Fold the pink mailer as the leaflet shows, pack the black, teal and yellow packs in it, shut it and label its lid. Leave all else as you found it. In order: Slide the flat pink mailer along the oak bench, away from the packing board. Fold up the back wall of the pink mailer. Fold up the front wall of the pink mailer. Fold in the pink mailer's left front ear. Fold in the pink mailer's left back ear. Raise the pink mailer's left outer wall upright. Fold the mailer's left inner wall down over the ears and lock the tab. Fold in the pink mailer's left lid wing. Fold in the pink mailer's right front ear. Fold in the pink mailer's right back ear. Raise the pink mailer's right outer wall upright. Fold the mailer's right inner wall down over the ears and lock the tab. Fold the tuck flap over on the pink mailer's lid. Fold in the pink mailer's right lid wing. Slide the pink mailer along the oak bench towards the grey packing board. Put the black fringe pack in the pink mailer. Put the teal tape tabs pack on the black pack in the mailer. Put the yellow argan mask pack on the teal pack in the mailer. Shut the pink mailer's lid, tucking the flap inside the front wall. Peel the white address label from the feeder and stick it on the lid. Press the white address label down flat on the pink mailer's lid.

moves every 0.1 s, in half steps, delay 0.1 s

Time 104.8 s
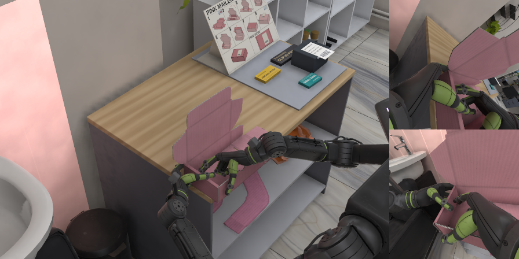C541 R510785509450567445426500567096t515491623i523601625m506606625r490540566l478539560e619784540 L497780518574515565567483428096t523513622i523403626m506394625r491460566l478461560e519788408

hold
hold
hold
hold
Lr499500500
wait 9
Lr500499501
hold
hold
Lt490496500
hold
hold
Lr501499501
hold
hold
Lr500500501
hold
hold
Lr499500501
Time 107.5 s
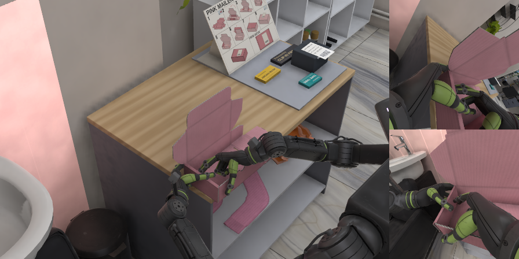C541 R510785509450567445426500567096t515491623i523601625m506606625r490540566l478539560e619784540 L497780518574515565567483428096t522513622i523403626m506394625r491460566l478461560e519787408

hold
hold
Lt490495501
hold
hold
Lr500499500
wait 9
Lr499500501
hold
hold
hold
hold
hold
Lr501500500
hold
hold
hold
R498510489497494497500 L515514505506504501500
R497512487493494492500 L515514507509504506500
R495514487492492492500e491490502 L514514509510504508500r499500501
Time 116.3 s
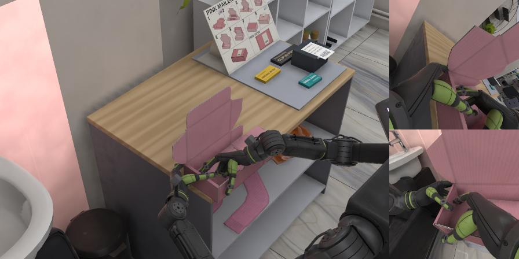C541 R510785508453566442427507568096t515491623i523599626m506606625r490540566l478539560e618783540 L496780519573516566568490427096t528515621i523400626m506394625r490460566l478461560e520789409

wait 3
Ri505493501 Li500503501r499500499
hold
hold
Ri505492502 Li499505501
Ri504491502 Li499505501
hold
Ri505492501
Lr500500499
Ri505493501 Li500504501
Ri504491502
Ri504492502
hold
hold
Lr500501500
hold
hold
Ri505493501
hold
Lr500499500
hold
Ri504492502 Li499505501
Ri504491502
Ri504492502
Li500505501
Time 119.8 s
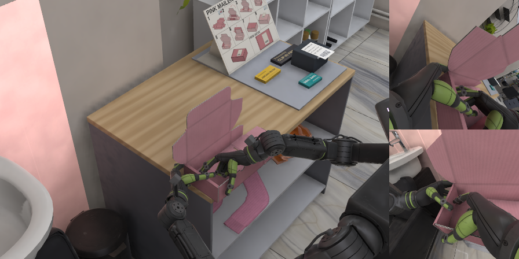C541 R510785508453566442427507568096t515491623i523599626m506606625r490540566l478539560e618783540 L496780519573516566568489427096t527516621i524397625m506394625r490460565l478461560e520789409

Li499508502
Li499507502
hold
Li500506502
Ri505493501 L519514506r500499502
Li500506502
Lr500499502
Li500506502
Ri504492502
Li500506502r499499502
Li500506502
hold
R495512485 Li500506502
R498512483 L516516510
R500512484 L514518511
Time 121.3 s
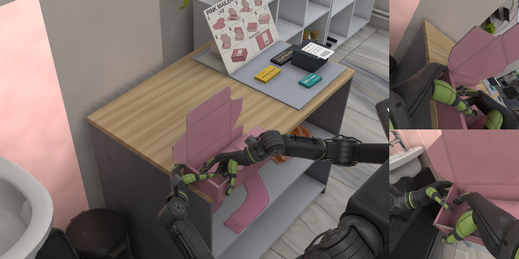C541 R510785508453566442427507568096t515491623i523599626m506606625r490540566l478539560e618783540 L496780519573516566568489427096t527515621i524395624m506394625r490460566l478461560e520789409

R503510488 L512518509
R504508491 Li499505501
R505506495 L511516506
R506504499 L509516504r500498502
R507504504 L509516504i499504501
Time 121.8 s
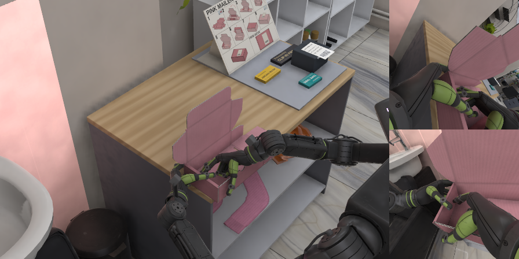C541 R511786508454567441426508566096t515492623i525599626m506606625r490540566l478539560e618783541 L496781519574516566568489427096t528516621i524396625m506394625r490460567l478461560e520789409

R507502504500494500500 Li499503501r501499501
Ri501496500 L510516502
Ri500498500 Li500502501
Li500501500
Ri499498501 Lr500500499
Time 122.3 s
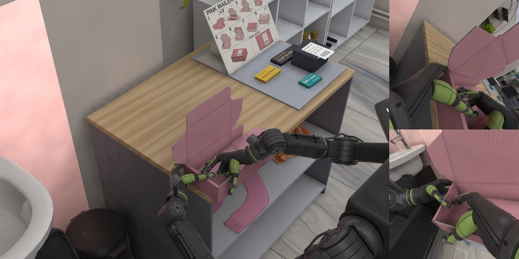C541 R512786508456567440424508565093t514492623i526593627m506606625r490540566l478539560e619783542 L496780519574516566567490427096t528516621i523396625m506394625r490459568l478461560e520789410

Ri499498501 L507516504
Rt499500499i498500500 Li500499500
Ri498503499 Lr500501499
Ri498506498 Li500499500
Rt500501500i499511497 Lr499502499
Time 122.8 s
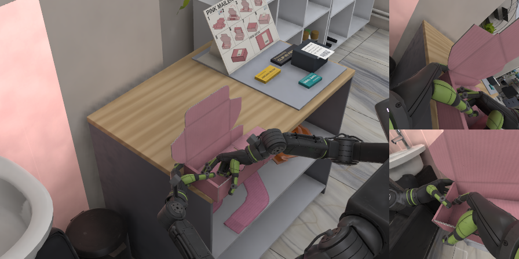C541 R512786508456567440424508565094t514492622i524594627m506606625r490540566l478539560e619783542 L496781519574516565567490427096t529515621i524394624m506394625r490459567l478461560e520789410

Ri500510498 Li500501500r499502498
hold
hold
Li500501500r500500499
hold
Rt499500500
Rt500499500
Lr500499500
hold
hold
Rt499501500
Lr501500501
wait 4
Lr499499501
hold
hold
hold
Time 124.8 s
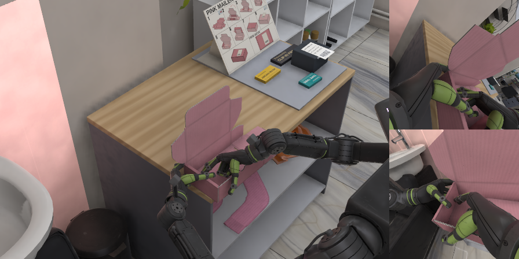C541 R512786508456567440424508564096t516492622i523606624m506606625r490540566l478539560e619783542 L496781519574515565567489427096t529515621i524395624m506394625r490460566l478461560e520789410

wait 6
Li499500500
hold
hold
hold
hold
Li500501500r500501500
hold
hold
hold
hold
Rt498500500
Lr500500499
hold
Li501500500r500499499
hold
hold
hold
hold
hold
Li500500499r500501500
hold
Li499500499
Li499499499
hold
hold
Li500498499
hold
hold
Li500497499
Li501497498
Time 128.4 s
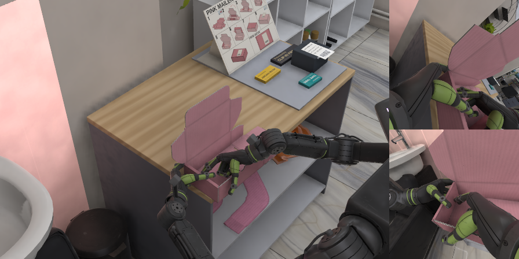C541 R512786508456567440424508564096t515492622i523606624m506606625r490540566l478539560e619783542 L496781519574515565567490426096t529515621i523393624m506394625r490460566l478461560e520789410

hold
hold
Li500499499
hold
Lr500500499
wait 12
Lr499500500
Li500498499
Rt499500500
hold
Lr501500500
hold
hold
hold
hold
hold
hold
hold
hold
hold
hold
Li500498499r499500500
hold
hold
hold
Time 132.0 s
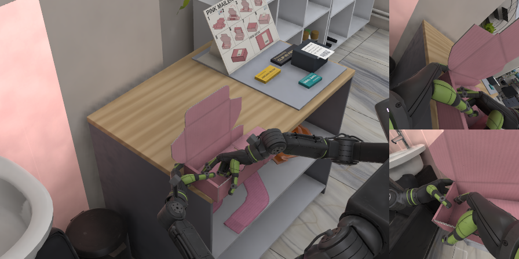C541 R512786508456567440424508564096t515492622i523606624m506606625r490540566l478539560e619783542 L496781519574515565567489427096t529515621i524392623m506394625r490460566l478461560e520789410

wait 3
Lr500499500
hold
R499496504502500500500
R497474514515502497500 Lr501500501
R494454519526502491500
R497450514528496484500t500498501
R501460506523490478500t501497501
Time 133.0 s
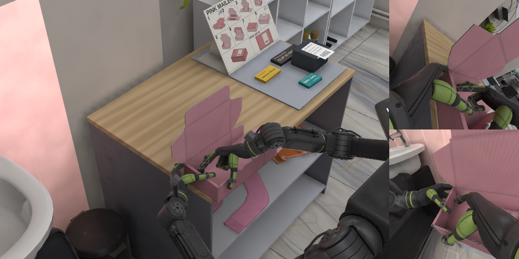C541 R511780511459576450425503566096t514492622i523606624m506606625r490540566l478539560e616778543 L496781519574515565567490426096t529515621i524392623m506394625r491460566l478461560e520789410

R503464503520486476500t501497500 Li501499499
R503466503520484476500t501498500 Lr499500500
R500470502520484476500
R496474501522486476500
R493480496522486476500
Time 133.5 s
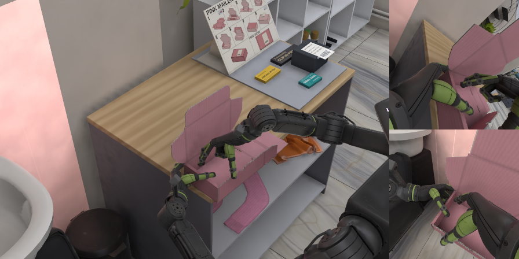C541 R512772513484591462418509556096t515487623i523606624m506606625r490540566l478539560e605761544 L496781519574515565567489426096t529515621i525392624m506394625r490460566l478461560e520789410

R490486492521484478500e460438477
R486492489521484478500e463436473 Li499498499
R488494491520486482500e467438474
R493496494512492490500
R498496500505498497500
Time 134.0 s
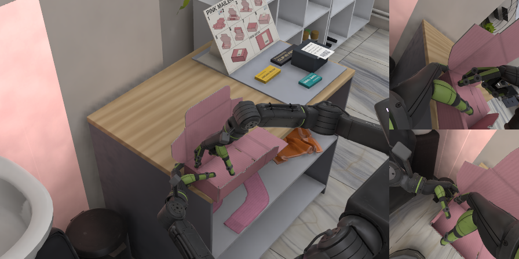C541 R509769511507598480413516547096t515488623i523606624m506606625r490540566l478539560e595744538 L496781519574515565567490426096t529515621i524392623m506394625r490460566l478461560e520789410

hold
hold
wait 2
R504498501
R506498499 Lr501500500
hold
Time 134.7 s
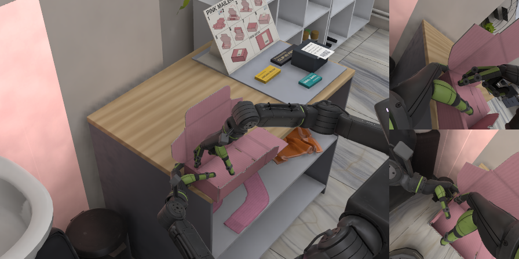C541 R510769511507598481413516547096t515488623i523606624m506606625r490540566l478539560e595743537 L496781519574515565567490426096t529515621i524392623m506394625r490460566l478461560e520789410

hold
hold
R500508500500502500500
R500518500e502500502 Lr499500499
R502520500500502500500e507496508
R503518503e505496507
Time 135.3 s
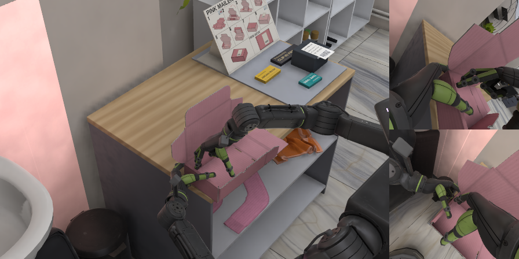C541 R510771511507598480414516548096t515488623i523606624m506606625r490540566l478539560e595743537 L496781519574515565567490426096t529515621i524392623m506394625r491460566l478461560e520789410

R504522501e507498508
R502530502e507504506
R501538504e503506503 L505510503
R502544502e502510500 L503508503i500500499
R502542502e500510498 Li500501500
